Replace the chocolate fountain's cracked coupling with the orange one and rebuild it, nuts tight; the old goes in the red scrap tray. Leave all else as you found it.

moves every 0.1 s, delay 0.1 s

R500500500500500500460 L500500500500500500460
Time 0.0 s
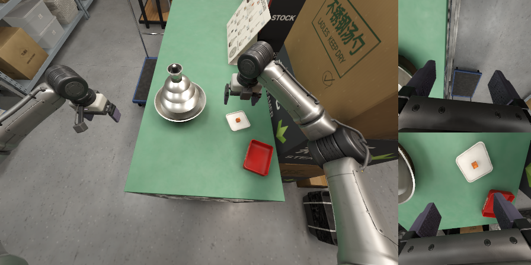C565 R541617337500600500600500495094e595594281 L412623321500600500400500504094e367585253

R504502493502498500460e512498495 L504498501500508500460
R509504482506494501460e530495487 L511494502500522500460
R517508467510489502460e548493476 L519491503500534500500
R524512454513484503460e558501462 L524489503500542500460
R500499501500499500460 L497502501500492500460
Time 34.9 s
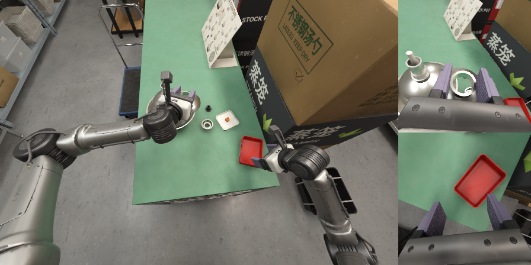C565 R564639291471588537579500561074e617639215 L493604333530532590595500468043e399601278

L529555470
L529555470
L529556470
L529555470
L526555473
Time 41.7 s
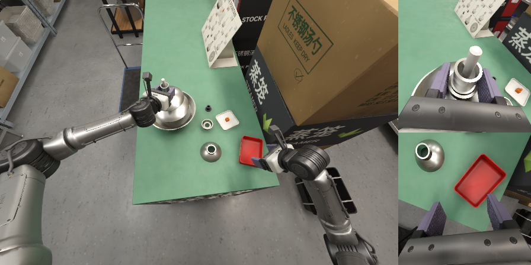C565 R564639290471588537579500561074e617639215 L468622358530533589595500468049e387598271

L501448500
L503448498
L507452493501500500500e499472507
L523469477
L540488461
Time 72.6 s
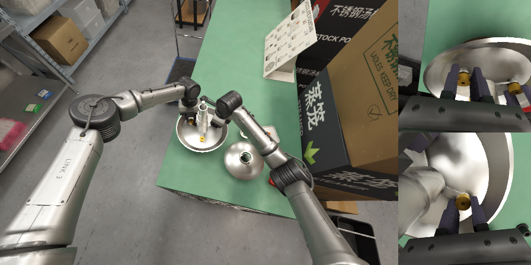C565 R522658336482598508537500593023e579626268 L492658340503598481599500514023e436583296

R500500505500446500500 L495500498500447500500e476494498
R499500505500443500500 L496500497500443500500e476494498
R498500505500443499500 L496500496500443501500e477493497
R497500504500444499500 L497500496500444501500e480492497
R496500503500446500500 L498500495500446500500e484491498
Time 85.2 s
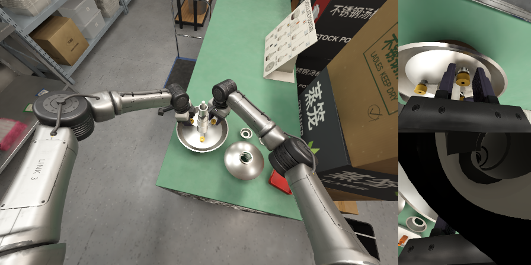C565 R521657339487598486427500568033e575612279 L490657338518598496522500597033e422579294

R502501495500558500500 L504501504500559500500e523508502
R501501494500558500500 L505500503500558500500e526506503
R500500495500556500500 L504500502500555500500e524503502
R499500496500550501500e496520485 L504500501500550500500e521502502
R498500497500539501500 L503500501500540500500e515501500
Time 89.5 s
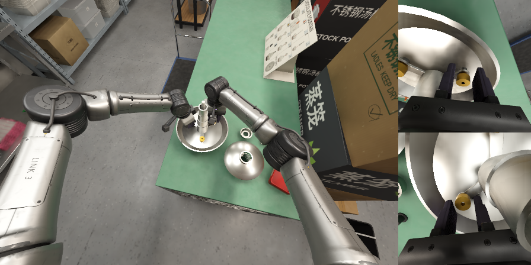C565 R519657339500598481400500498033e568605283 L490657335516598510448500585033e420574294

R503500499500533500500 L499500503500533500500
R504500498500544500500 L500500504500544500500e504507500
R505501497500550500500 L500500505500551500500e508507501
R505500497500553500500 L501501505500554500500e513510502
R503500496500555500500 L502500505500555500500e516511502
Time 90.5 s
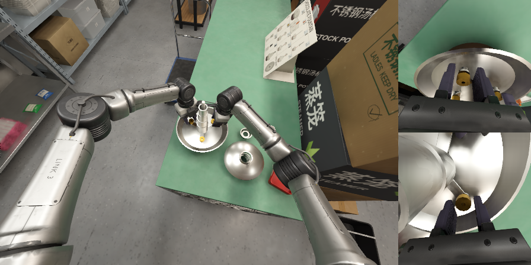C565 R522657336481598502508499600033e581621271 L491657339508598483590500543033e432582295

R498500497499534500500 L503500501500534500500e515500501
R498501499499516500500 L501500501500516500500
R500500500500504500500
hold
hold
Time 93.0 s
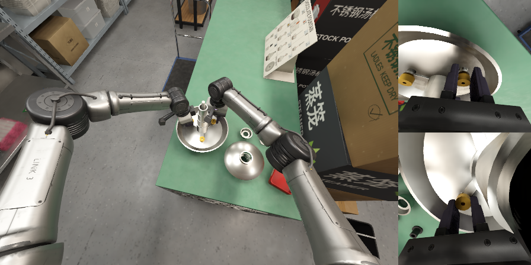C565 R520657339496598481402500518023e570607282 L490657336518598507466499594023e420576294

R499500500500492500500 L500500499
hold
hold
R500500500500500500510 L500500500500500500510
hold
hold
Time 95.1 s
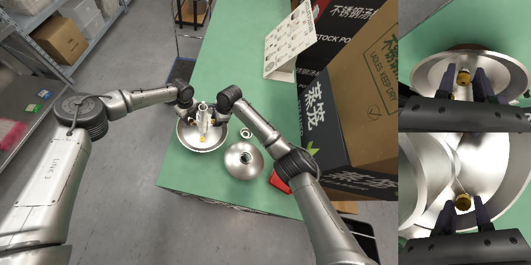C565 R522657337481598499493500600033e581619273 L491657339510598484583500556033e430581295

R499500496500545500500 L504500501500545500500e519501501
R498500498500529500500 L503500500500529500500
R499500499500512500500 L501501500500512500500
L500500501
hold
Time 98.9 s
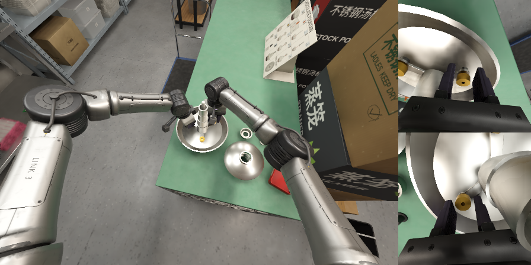C565 R519657339500598481400500497034e568605283 L490657335516598510448500585034e420574294

R502500500500521500500 L499500502499521500500
R503500499500534500500 L499501503499534500500e502504500
R504500499500545500500 L500501504500545500500
R505500498500551500500 L501500505500551500500
R504500496500553500500 L501500504500553500500
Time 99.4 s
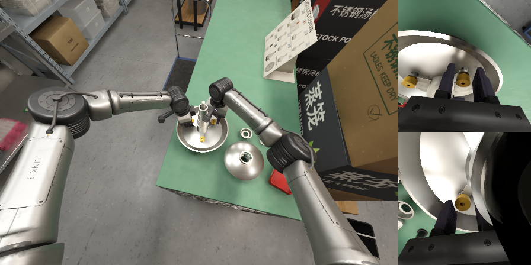C565 R521657339492598483409500543034e573609281 L490657337518598501492500600034e421576294

R503501495500555500500 L502500504500555499500e517509503
R502501495500558501500 L503500505500558499500e523507504
R502500495500559501500 L504500504500559500500e525506503
R501500495499558500500 L505500503500558500500e525505502
R499501495499553500500 L505500502501553500500e524503503
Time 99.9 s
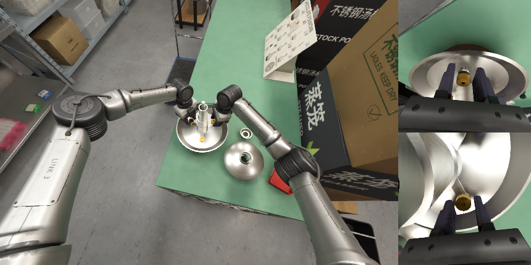C565 R522657337481598499489499599034e581619273 L491657339511598484580500559034e430581295

R498500496500547500500 L504500501501547500500e518502501
R498500497500532500500 L502500500500533500500e513501501
R499500499500514500500 L501500500500515500500
hold
R500499500500500500500
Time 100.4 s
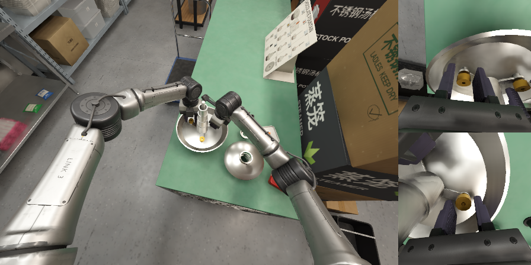C565 R522657335484598511555500584034e580625268 L493657340499598481600500494034e438582296

R500500500
hold
hold
R500500500500500500466 L500500500500500500466
hold
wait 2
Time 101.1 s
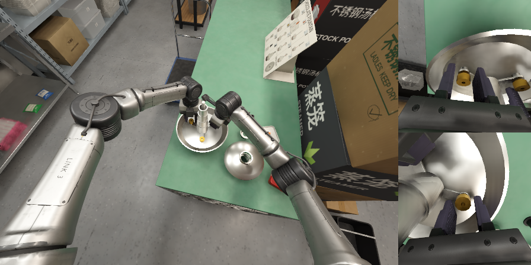C565 R522657335484598511555500584034e580625268 L493657340499598481600500494034e438582296

hold
hold
hold
hold
R500500500500498500500 L500500500500497500500
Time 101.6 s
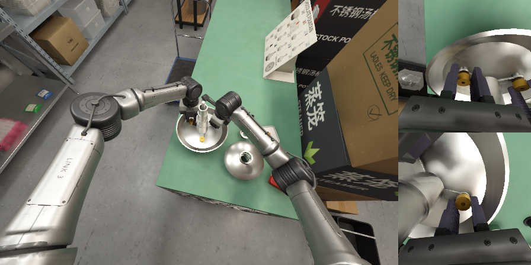C565 R522657335484598511555500584024e580625268 L493657340499598481600500494024e438582296

R501500501500488500500 L499500500500488500500
R501500502500476500500 L497500500500476500500
R501500503500462500500 L496500499500462500500
R501500505500451500500 L495500499500451500500e481496500
R500500505500445500500 L495500497500445500500e477493499
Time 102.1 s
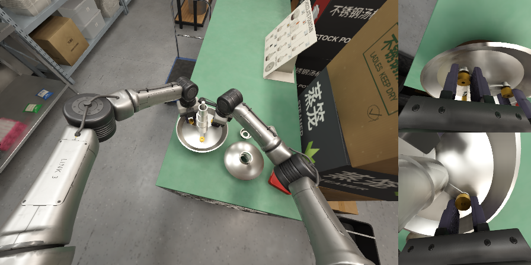C565 R522657336481598503515500599024e581622270 L492657339507598482593500536024e434582295

R499500505500443500500 L496500496500443500500e475493497
R497500505500443500500 L496500496500443500500e479493498
R497500504500445500500 L497500495500445500500e484490499
R496500503501447500500 L498500495500447500500e487489499
R496500503501448500500 L499500495500449500500e492489500
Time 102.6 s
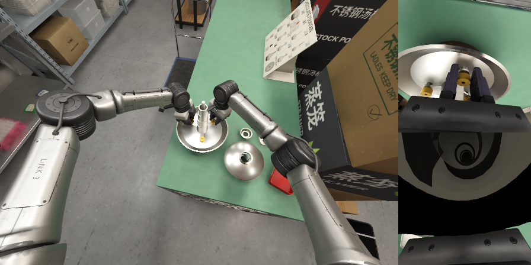C565 R521657339487598485424500565024e576611279 L490657337519598497518500598024e423578294

R496500502500451500500 L500500495500451500500e495491500
R496500501500456500500 L500500496500456500500e498490500
R497500501500470500500 L500500497500470500500
R499500500500487500500 L500500498499487500500
hold
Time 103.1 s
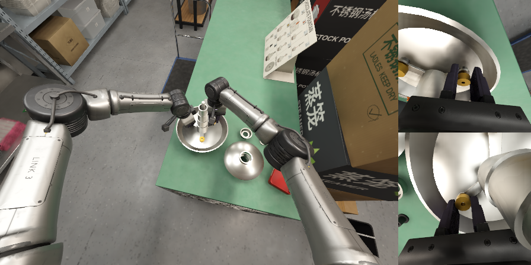C565 R519657339501598481400500497024e568605283 L490657336516598510448500586024e420573294

hold
R500500500500500500510 L499500499500500500510
L499500499500500500509
hold
hold
hold
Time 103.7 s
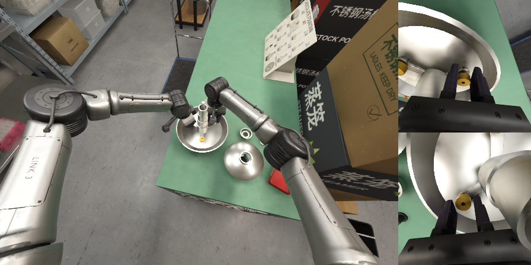C565 R519657339501598481400500497034e568605283 L490657335516598511447500585027e420573294

hold
R501500500500504500500 L500500501500503500500
R501500500500513500500 L500500502500513500500
R502500500500525500500 L499501502499525500500
R503500499500538500500 L499500503500538500500
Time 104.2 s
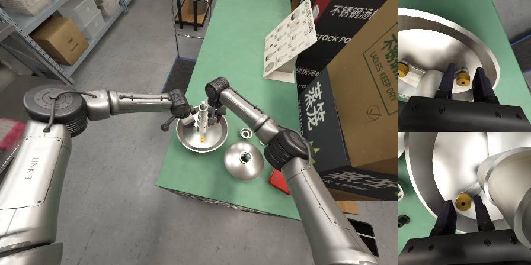C565 R520657339499598481400500505034e569605283 L490657336517598509454500589033e420574294

R504500498500547500500 L500500504500547500500e506508501
R505500497500552500500 L501500505500552500500e511508502
R504500496500554500500 L502500505500554500500e514510502
R503501496500556500500 L502500505500556500500e516511501
R502501495500558500500 L504500504500558500500e523509503
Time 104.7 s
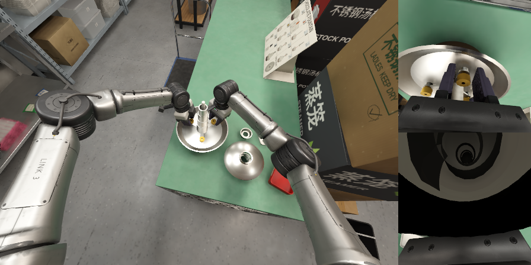C565 R522657338485598488437500578034e577612278 L490657338518598493535500594033e423578294

R501500494500558500500 L504501504500559500500e526506503
R500500494500556500500 L505500503500557500500e525504502
R499500495500551501500 L505500502500552500500e522503501
R498501496500544501500 L504500500500544500500e516501500
R499500498499527500500 L502500500500527500500
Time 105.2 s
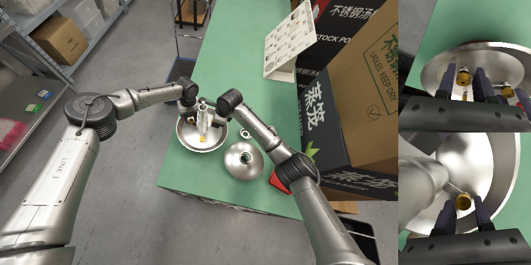C565 R522657336482598507533499594034e582623270 L492657340503598481598500518033e436582296

R499500500499510500500 L500500501500510500500
R500500501500502500500 L500500501
R500500500
hold
R500500500500499500466 L500500500501500500467
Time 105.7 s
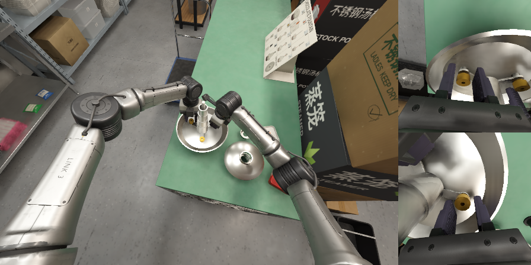C565 R522657335484598511555500583034e581625268 L493657340499598480600500494033e438582296

hold
L500500500500500500500
hold
hold
hold
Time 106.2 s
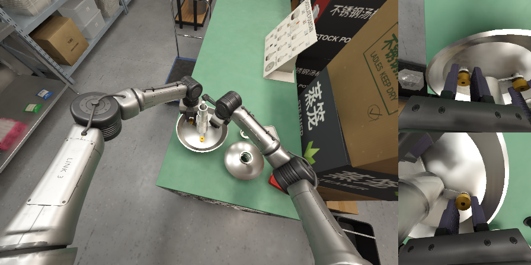C565 R522657335484598511555500584023e581625268 L493657340499598481600500494023e438582296

R500500500500499500500 L500500500500499500500
R500500501500491500500 L499500500500490500500
R501500502500479500500 L498500500500478500500
R501500503500465500500 L496500499500464500500e486498500
R501500504500453500500 L495500498500454500500e480496499
R500500505500446500500 L495500497500446500500e476495498
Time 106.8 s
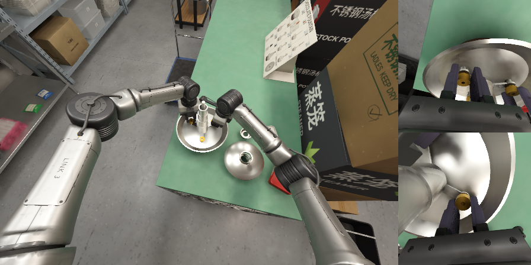C565 R522657336481598505528500596022e582622271 L492657340504598482597500524023e435582296

R499500505500443500500 L495500496500443500500e476494498
R498500505501443500500 L496500496500443500500e477492497
R497500504501444500500 L497500495500444500500e480491497
R496500504501446500500 L498500495500446500500e485489498
R496500503501448500500 L499500495500448500500e490488499
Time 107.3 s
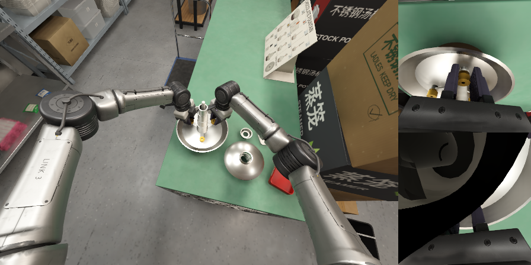C565 R522657338486598487433500575022e577611279 L490657338518598494531500595022e423578294

R496500502501451500500 L500500495500451500500e495489500
R496500501501454500500 L500500495500455500500e499490501
R497500501500466500500 L500500497500467500500e501492501
R498500500500484500500 L500500498500483500500
hold
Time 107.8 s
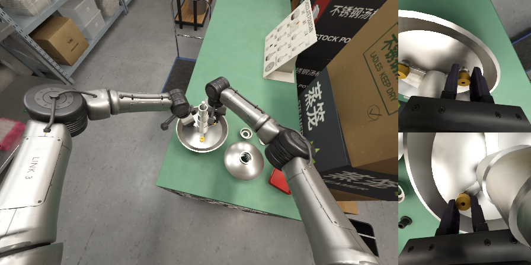C565 R519657339500598481400500501022e569604284 L490657336516598510451500587022e421573294

R500500500
hold
R500500500500500500511 L499500499499501500511
hold
L499500499500500500500
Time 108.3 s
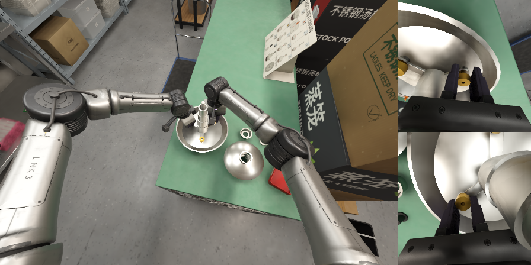C565 R519657339501598481400500497022e568604284 L490657335516598510448500585022e421573294

hold
hold
hold
R501500500500506500500 L500500501500506500500
R501500500500516500500 L500500502500517500500
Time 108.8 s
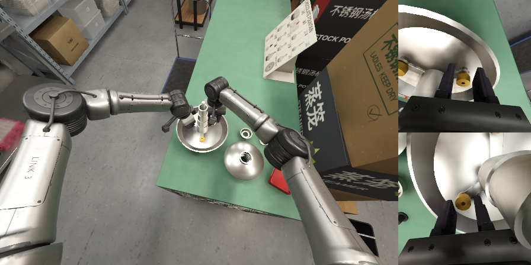C565 R519657339501598481400500498033e568604284 L490657335516598510448500585033e420573294

R503501499500529500500 L499500503500529500500
R503500498500541501500 L499500504500541500500
R504501497500549501500 L500501504500549500500e505510500
R505500497500553500500 L502501504500553500500e512509502
R504500497500555500500 L502500505500555500500e515509502
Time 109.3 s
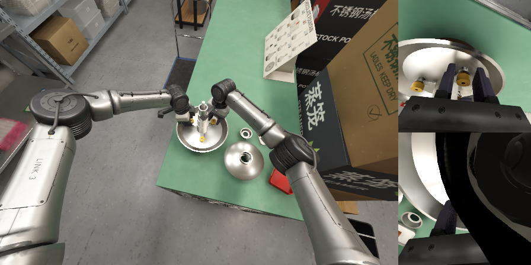C565 R521657339488598485420500560033e574609281 L490657337519598498512500599033e421577294

R503500496500557500500 L503499505500557500500e520510503
R502501495499558500500 L503500504500558500500e523508503
R501501494499558500500 L504501503500558500500e524506502
R500500494500555500500 L504500503500555500500e524504502
R498500495500549500500 L505500501500550500500e521503501
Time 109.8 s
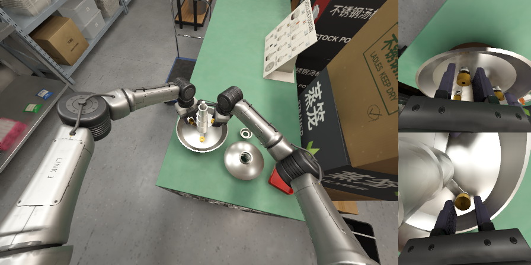C565 R522657336481598502512500599033e582619273 L491657339508598482592500540033e431581295

R498500497500539500500 L504500501500540500500e516501500
R499500499500522500500e495509494 L502500500501522500500
hold
hold
hold
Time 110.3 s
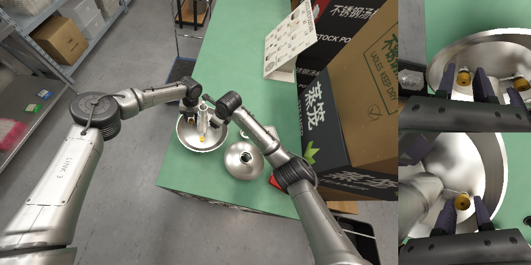C565 R522657335484598511555500583033e581625269 L493657339499598481600500494033e438581296

hold
hold
hold
L501500501
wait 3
R500500500500500500467 L500500499500500500467
hold
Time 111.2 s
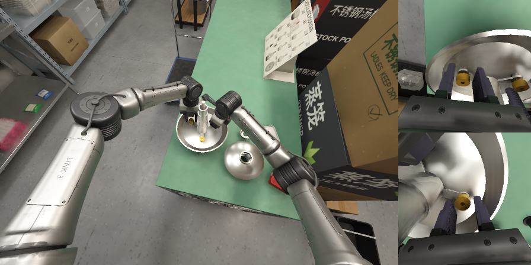C565 R522657335484598511555500584033e581625269 L493657340499598481600500494033e438582296

hold
hold
R500500500
hold
hold
R500500501500492500500 L500500501500492500500
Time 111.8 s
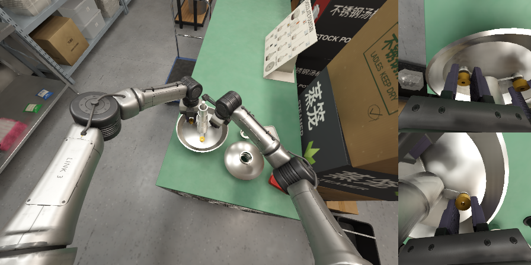C565 R522657335484598511555500584023e581625269 L493657339499598481600500494023e438581296

R501500502500481500500 L499500500500481500500
R501500503500467500500 L497500500500467500500
R501500504500455500500 L496500499500455500500e482497499
R500500505500447500500 L496500498500447500500e479494499
R499500505500443500500 L496500497500443500500e475493497
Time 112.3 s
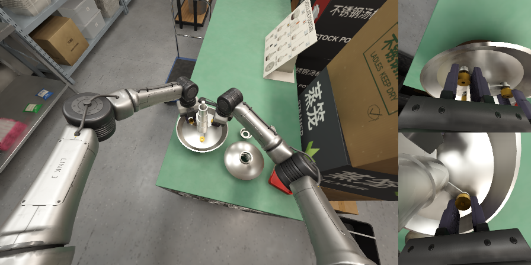C565 R522657336481598502513500599023e582620272 L492657339507598483593500538023e433582296

R498500505501443500500 L497500496500442500500e478492498
R497500505501444500500 L497500496500444500500e481490498
R497500504501446500500 L498500495500446500500e486489499
R496500503501448500500 L499500495500447500500e489490499
R496500503501450500500 L500500495499450500500e493489499
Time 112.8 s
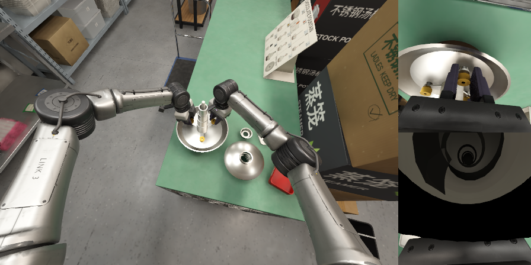C565 R521657339488598485422500563022e575610280 L490657337519598497516500599023e422577294

R496500502501454500500 L500500495499454500500e497490500
R497500501501464500500 L501500496499463500500e502491501
R498500501500480500500 L500500497499480500500
hold
hold
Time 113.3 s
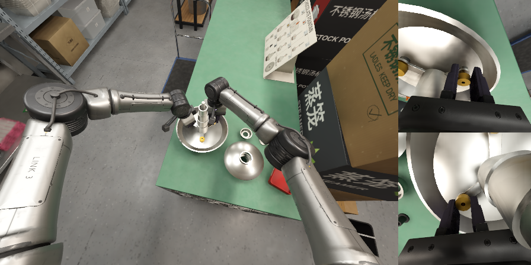C565 R519657339501598481400500497022e568604284 L490657336516598510448500585023e421573295

R500500501501501501511 L500500499500500500510
hold
hold
hold
hold
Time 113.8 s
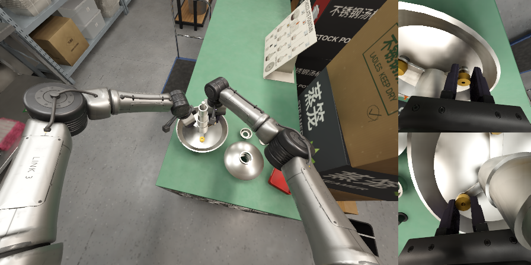C565 R519657339501598481400500497022e569604284 L490657336516598511447499585023e421572295

R500500500500500500500
R500500500500501500500 L499500501499501500500
R501500500500509500500 L499500501499509500500
R502500500500520500500 L499500502500520500500
R503500499500533500500 L500500503500533500500
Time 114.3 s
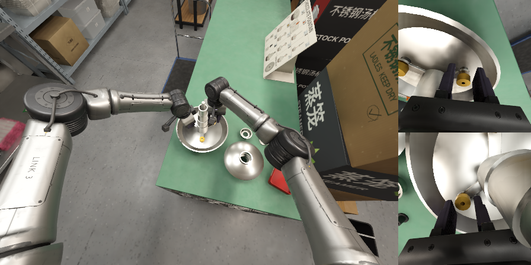C565 R519657340499598481400500502033e569605283 L490657335517598509452500588033e421573294

R504500498500544500500 L499500504500544500500
R505501497500551500500 L500500505500550500500e507511501
R504501496500553500500 L501500505500553500500e512509502
R503500496500555500500 L503500504500555500500e516509502
R503499496500557500500 L503500504500558500500e520509502
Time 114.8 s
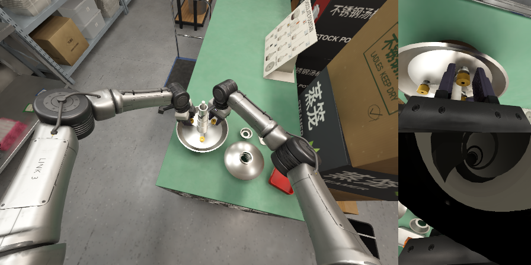C565 R521657338486598487431500572033e577611279 L490657338518598494528500596033e423577294

R502501495499558501500 L504501504500559500500e525508503
R501501495499558501500 L505501503500558500500e525506502
R499500495500554500500 L505500502500554499500e523503502
R498500496500548500500 L504499501500548500500
R498501497500534500500 L503499501501534500500
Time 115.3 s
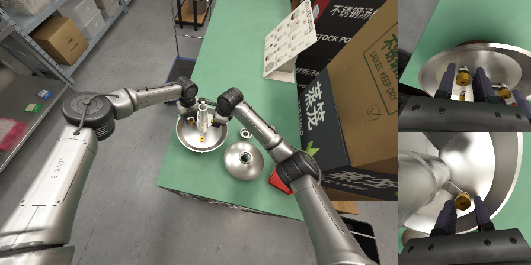C565 R522657336482598505527500596033e582621271 L492657339505598481597500525033e435581296

R499500498500516500500 L502500501500516500500
hold
hold
hold
R500500500500500500467 L499500500501500500467
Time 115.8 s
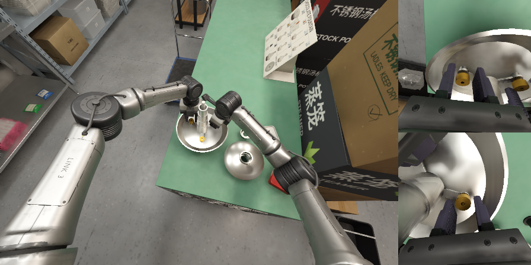C565 R522657335484598511555500583033e582624269 L493656340499598480600500494033e439582296

hold
L500500500
hold
hold
hold
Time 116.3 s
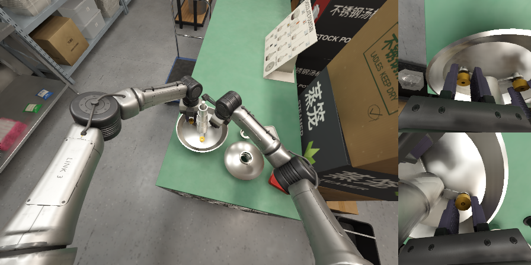C565 R522657335484598511555500583023e582624269 L493657340499598481600500494024e438581296

R501500500500494500500 L500500499500494500500
R501500501500483500500 L499500499500484500500
R501500503500470500500 L498500499500470500500e488498499
R501500504500457500500 L496500498500457500500
R500500505500448500500 L496500497500448500500e479495499
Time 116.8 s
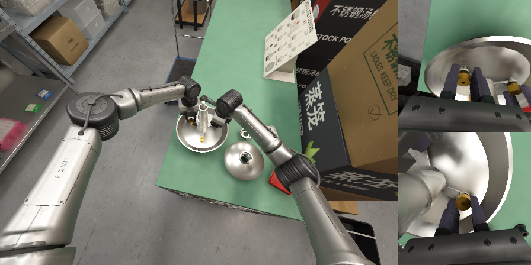C565 R522657336482598507534500594023e582622270 L492657340503598482599500517024e435581296

R500501505500443500500 L496500496500443500500e475493497
R498501505500443499500 L497500495500442499500e477492498
R497500505501444499500 L498500495500444499500e480491498
R497500504501446500500 L499500495500446500500e484490498
R496501503500447500500 L500500495500447500500e489489499
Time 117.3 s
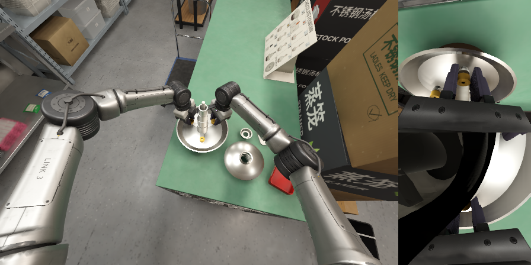C565 R522657338485598488439500579023e578612278 L490657338517598493538500592024e424578295

R496501503500449500500 L501500495500449499500e492488499
R496500502501453500500 L501500495500453499500e498490501
R496500501501461500500 L502500496499461500500e501492501
R498500501500477500500 L501500497499477500500e502495501
hold
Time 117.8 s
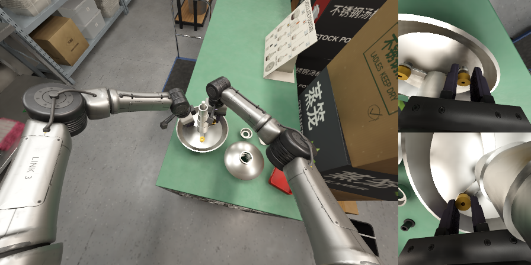C565 R520656339499598481400500504023e570604284 L490656336517598509454500589024e421572294

hold
hold
R500500501501500500510 L500500499500500500510
L500500499500500500509
hold
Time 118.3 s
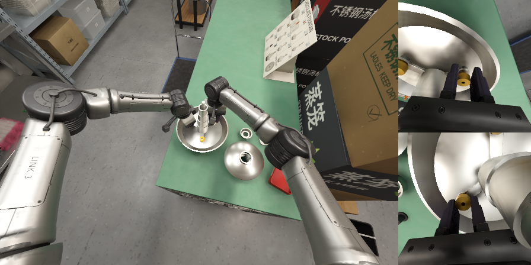C565 R519657339501598481400500496023e569604284 L490657335516598511447499585024e421572295

R500500501500501500500 L500500500
hold
R500500500
R500501499500503500500 L500500500500503500500
R502501499500512500500 L499500501500512500500
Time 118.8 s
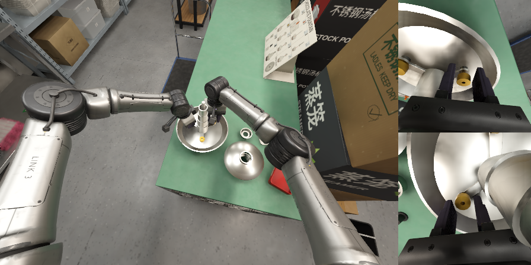C565 R519657340501598481400500497033e569604284 L490657335516598510448500585033e421572295

R503500500500524500500 L499500503500524500500
R503500499500537500500 L499500504500537500500
R504500498500546500500 L500500504500546500500
R505501497500551500500 L501501504500551500500e507511500
R504501496500554500500 L502500505500554500500e512517501
